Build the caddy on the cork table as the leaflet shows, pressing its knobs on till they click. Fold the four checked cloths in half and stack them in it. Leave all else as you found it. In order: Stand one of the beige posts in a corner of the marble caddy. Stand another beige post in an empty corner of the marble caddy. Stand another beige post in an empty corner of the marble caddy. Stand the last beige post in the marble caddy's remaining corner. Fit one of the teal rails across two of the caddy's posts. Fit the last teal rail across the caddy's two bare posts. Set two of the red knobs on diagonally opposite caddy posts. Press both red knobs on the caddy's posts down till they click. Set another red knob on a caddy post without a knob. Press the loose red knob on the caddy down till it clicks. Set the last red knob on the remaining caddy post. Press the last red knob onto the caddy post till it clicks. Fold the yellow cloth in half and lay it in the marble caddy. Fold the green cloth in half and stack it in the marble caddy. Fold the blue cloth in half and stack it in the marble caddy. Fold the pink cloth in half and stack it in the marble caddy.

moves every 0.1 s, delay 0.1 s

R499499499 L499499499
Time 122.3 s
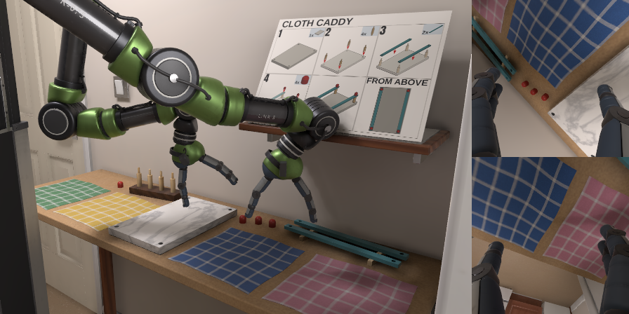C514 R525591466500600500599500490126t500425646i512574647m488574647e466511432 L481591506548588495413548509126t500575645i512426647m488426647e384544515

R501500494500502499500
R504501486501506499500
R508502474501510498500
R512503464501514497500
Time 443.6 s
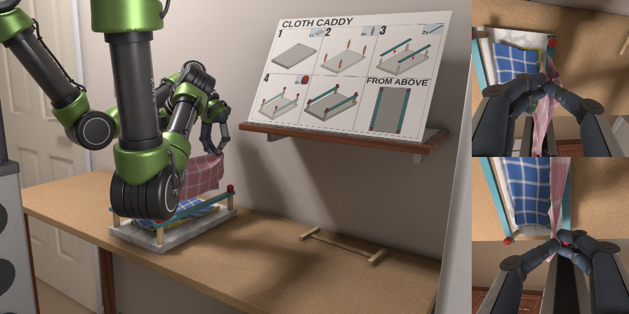C514 R454572506489599508579514441000t500505641i512517645m488516645e459561417 L485572542507600494580491441000t500500643i512486644m488488646e404548504

R496519501504500505500 L494520503504500505500
R501519498503500504500 L499520499504500504500
R503517496 L502517497503500504500
R504514496502500502500 L503515496
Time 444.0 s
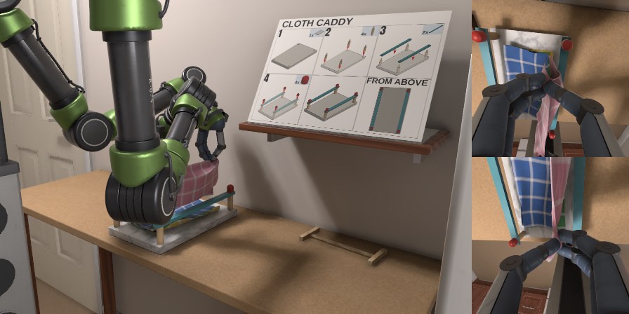C514 R452578507483598513578521442000t500505641i512517645m488516645e458561412 L482579545501600499580499440000t500500643i512486644m488488646e404549503

R503512496 L504511496502500502500
R503509496 L503509496
R502506497 L502506497501500501500
hold
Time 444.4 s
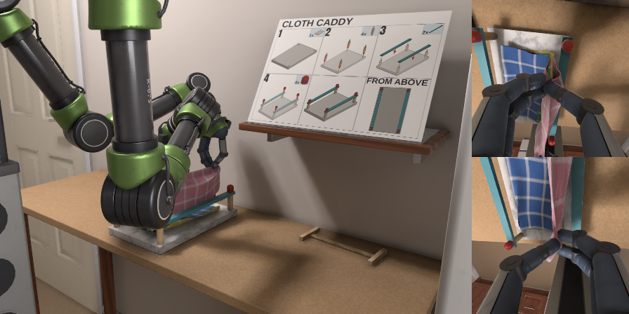C514 R453583506481597514578524442000t500505641i512517645m488516645e457561409 L483583544498600501580502440000t500500643i512486644m488488646e404549502

hold
hold
L499499499
hold
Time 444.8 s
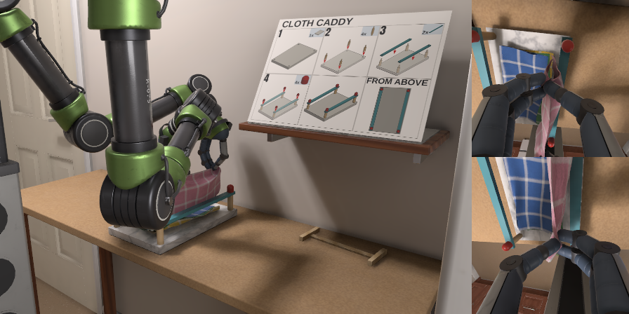C514 R454584506481597514578524442000t500505641i512517645m488516645e457561409 L483584543497600502580503440000t500500643i512486644m488488646e404549502

hold
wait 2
R500502499 L500502499
R500505499 L500505499
R499508500 L499508499
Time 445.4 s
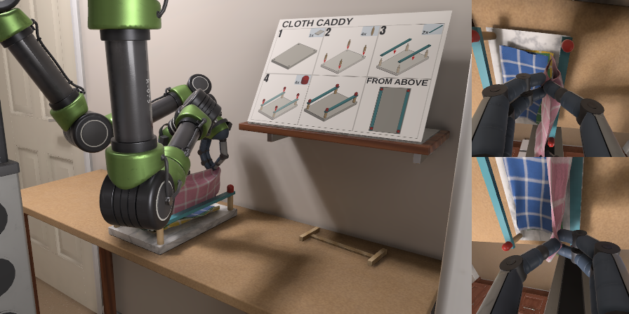C514 R454584506481597514578524442000t500505641i512517645m488516645e457561409 L483584543497600502580503440000t500500643i512486644m488488646e404549502

R498510500 L498510500
R496512502 L496511502501500501500
R494513503 L494512504
R491514506501500501500 L491514506502500502500
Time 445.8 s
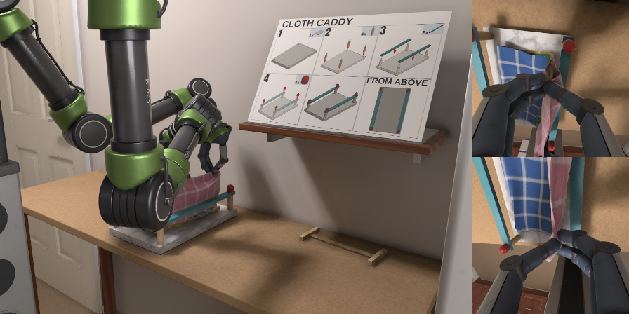C514 R454587506481597514578524442000t500505641i512517645m488516645e457561408 L483587544497600502580503440000t500500643i512486644m488488646e404550501

R488514507 L489515507
R486514508 L487515508502500502500
R486514509501500501500 L487514508
R486514510 L486514509502500502500
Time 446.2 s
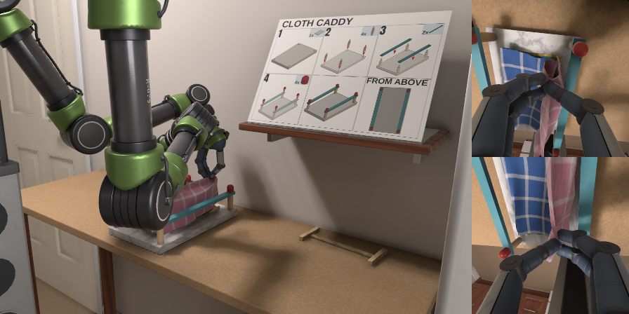C514 R450592509480597515578525442000t500505641i512517645m488516645e457561408 L480592546495600504580506440000t500500643i512486644m488488646e402550501

R485514510501500502500 L486514509
R485513510 L486513509502500502500
R484513510 L485513509501500502500
R484512510502500501500 L485512510501500502500
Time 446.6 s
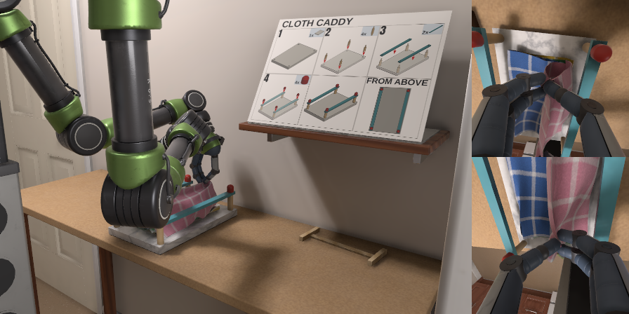C514 R446597512479596515577526442000t500505641i512517645m488516645e457561409 L475597549493600505580509441000t500500643i512486644m488488646e400551501

R484512511 L485512510501500502500
R484511511502501502500 L485512510
R485511510 L485511510502500501500
R486510509 L487510509
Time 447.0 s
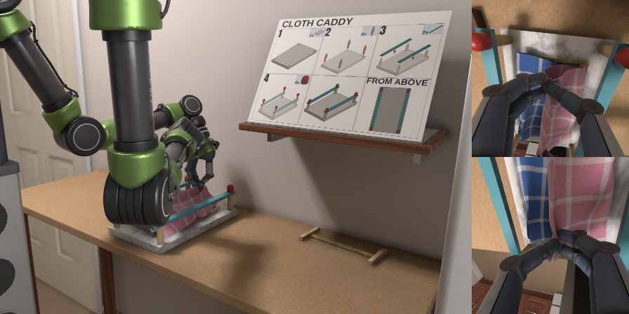C514 R441601516478596517577528443000t500505641i512517645m488516645e457561411 L471602553491599506580511441000t500500643i512486644m488488646e398552501

R487509508501500501500 L488509507501500501500
R489507507 L490507506501500501500
R490506506 L491506505
R492505505501500501500 L493505505501500501500
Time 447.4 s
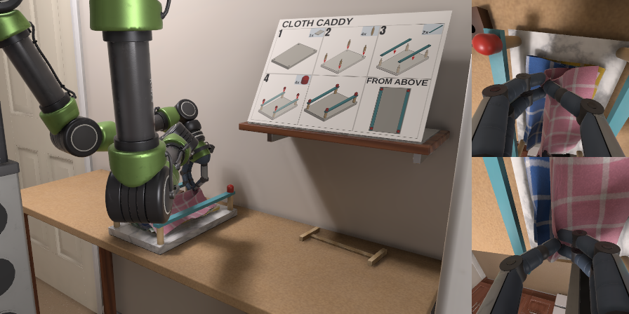C514 R436604519476596517576529443000t500505641i512517645m488516645e457561413 L466605556490599507580513441000t500500643i512486644m488488646e396552501

R493504503 L494504504
R496503501 L496503502
R498501500
hold
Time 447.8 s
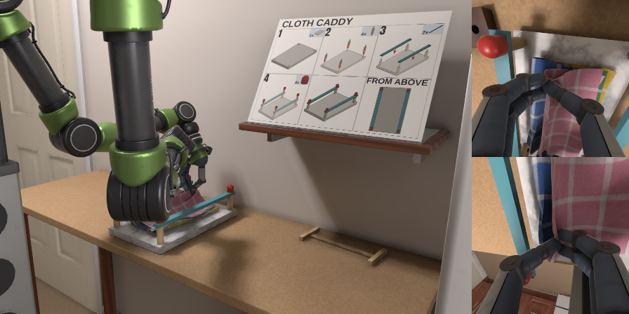C514 R434606521476595518576530443000t500505641i512517645m488516645e457561415 L464607558489599508580514441000t500500643i512486644m488488646e396552502

hold
Lt500490495
Rt500500499i500494498m500493498 Lt500496498i500502500m500509497
Rt500487503i500497500m500498500 Lt500509501i500499501m500501499
Rt500479504i500500501m500501501 Lt500517502i500497502m500496500
Rt500478504 Lt500519503i500497502m500494501
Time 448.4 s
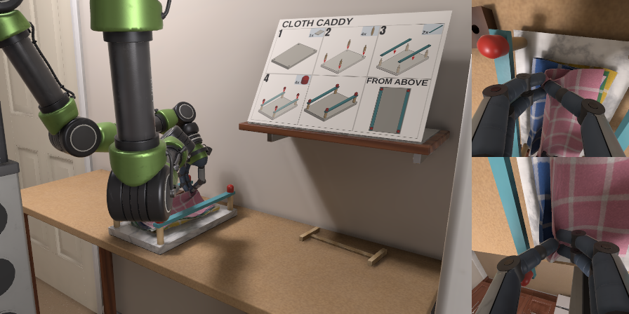C514 R434606521476595518576531443000t500499642i512515645m488515645e457561415 L464607558489599508580514441000t500503643i512486645m488489646e396552502

Rt500486502 Lt500513502m500494501
Rt500495501i500501501 Lt500505501
Lm500499500
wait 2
R500498498 L499496500501500501500
R501495497 L498493500502500502500
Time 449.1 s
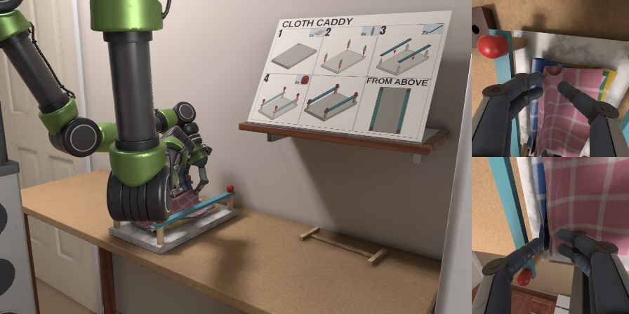C514 R434606521476595518576530443018t500482646i512517647m488517646e457561415 L464607558489599508580514441019t500519646i512483646m488483647e396552502

R502493497500500499500 L498490500502500503500
R502492496 L498489500502500503500
R502493496499500499500 L498490500502500503500
R501494496 L498491500502500503500
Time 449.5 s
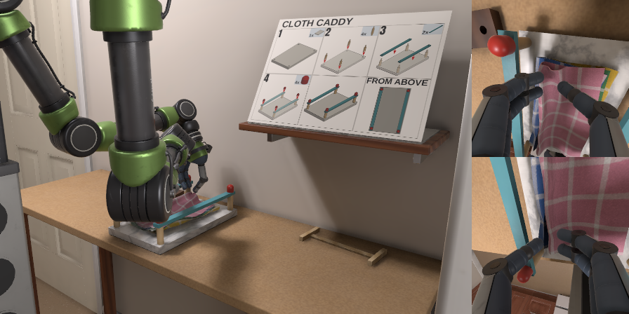C514 R434604521476595518576530443018t500482646i512517647m488517646e457561414 L464604558486599510579517441019t500518646i512483646m488483647e396552502

L499494500
R500497499
L499498499501500501500
L499499499
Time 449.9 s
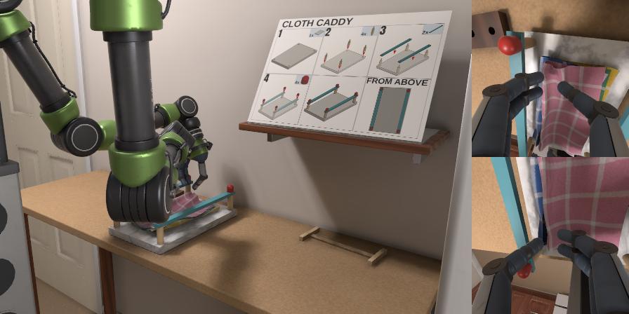C514 R435603520477596517577529443018t500482646i512517647m488517646e457561414 L463602558484598512579520442019t500518646i512483646m488483647e397552502

hold
hold
R500503499500500499500 L500503499
R500507499 L500507499
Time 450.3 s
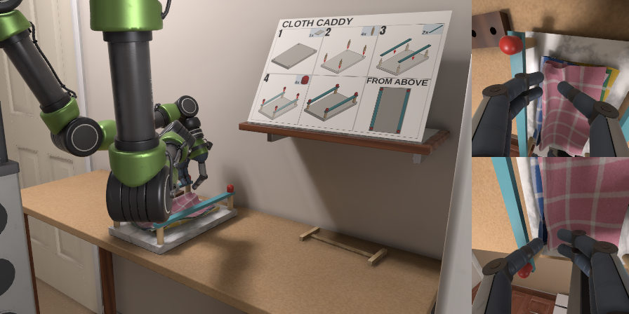C514 R435603520477596517577529443018t500482646i512517647m488517646e457561414 L463602558483598513578521442019t500518646i512483646m488483647e397552502

R500510499499500498500 L501511498499500499500
R500512498498500498500 L501513498
R500513498498500498500 L501513498
R500514498498500498500 L500514499
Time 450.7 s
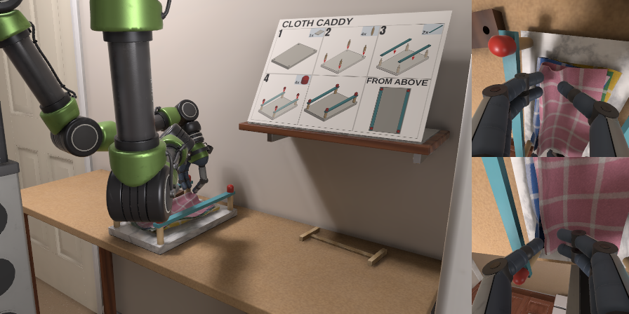C514 R435606520478596516577527442018t500482646i512517647m488517646e457561414 L464606558484598512579520441019t500518646i512483646m488483647e397552501

R500514499499500498500 L500514499
R500513499499500498500 L500514498500500499500
R501512499499500498500 L501513498
R501511499499500498500 L501511498
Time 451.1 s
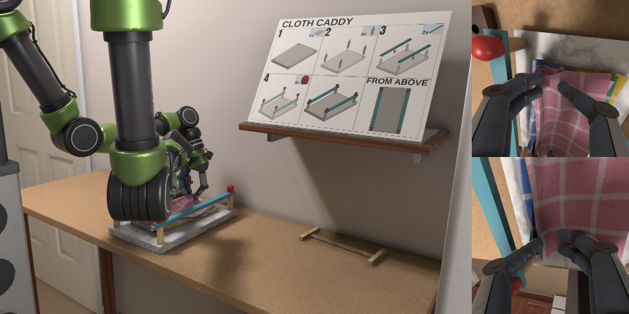C514 R435611519481597514578524442018t500482646i512517647m488517646e457561415 L464611558484598511579519441019t500518646i512483646m488483647e397552501

R500507499 L500507499
L500503499
hold
hold
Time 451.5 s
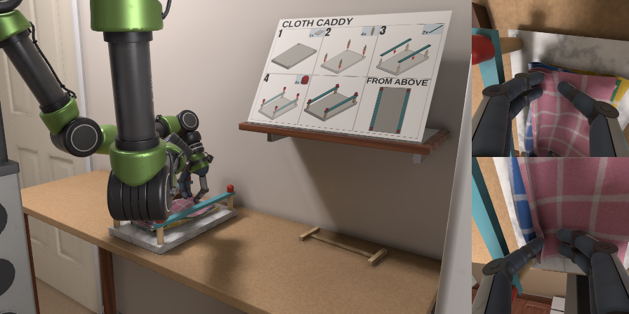C514 R435613519482597514578523442018t500482646i512517647m488517646e457561415 L464613558485598511579519441019t500518646i512483646m488483647e397552501

R500500499
hold
hold
R501500499
hold
hold
Lt500499500
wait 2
R499496499 L500496499
R499492499 L500491499
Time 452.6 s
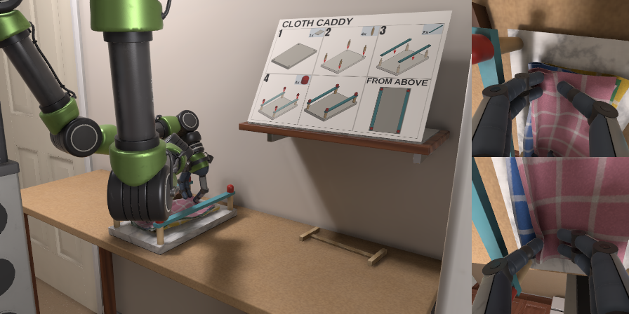C514 R436614519482597514578523442018t500482646i512517647m488517646e457561415 L464613558485598511579519441018t500518646i512483646m488483647e397552501

R499487499 L500487499
R500485499 L499484500t500501500
R500482499 L499482499
R500481499 L499481499
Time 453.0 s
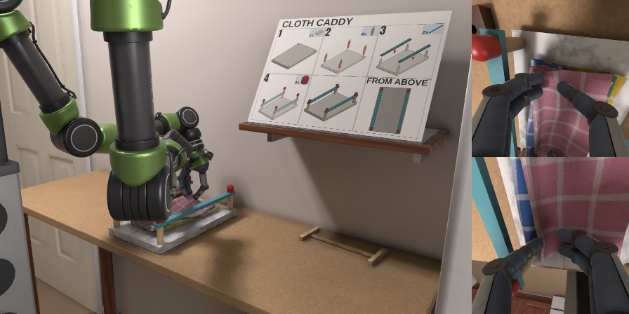C514 R436610519482597514578523442018t500482646i512517647m488517646e457561415 L464610558485598511579519441018t500518646i512483646m488483647e397552501

R500481499 L500481499
R499482500 L500482499
R499484500 L500484500
R499486499 L500486499
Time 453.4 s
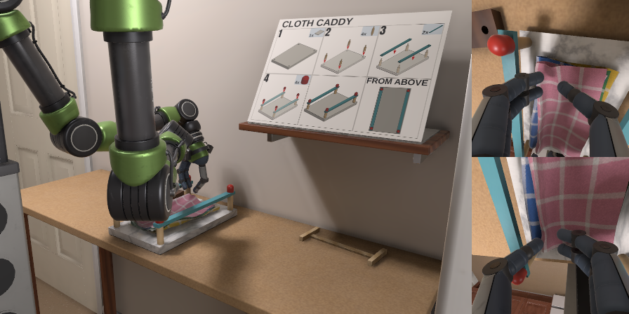C514 R436604519482597514578523442018t500482646i512517647m488517646e457561415 L464604558485598511579519441019t500518646i512483646m488483647e397552501

R500491499
R500495499 L499495499
hold
hold
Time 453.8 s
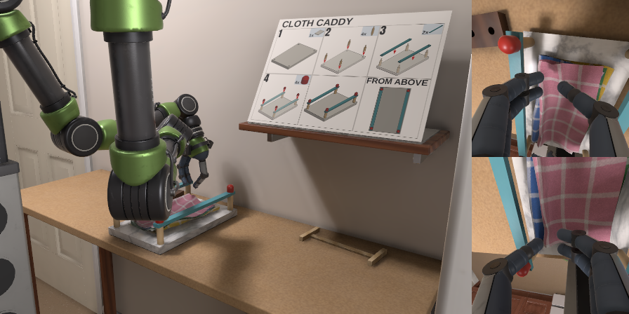C514 R436601519482597513578522442018t500482646i512517647m488517646e457561416 L464601558485598511579519441019t500518646i512483646m488483647e397552502

hold
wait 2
R500496498t500492500i500508500m500509501 L500495498499500499500t500508500i500491500m500491500
R500491497t500483500i500517500m500517501 L500491498t500517500i500483500m500483500
R500487496t500476500i500524500m500524500 L500486498498500498500t500524500i500476500m500476500
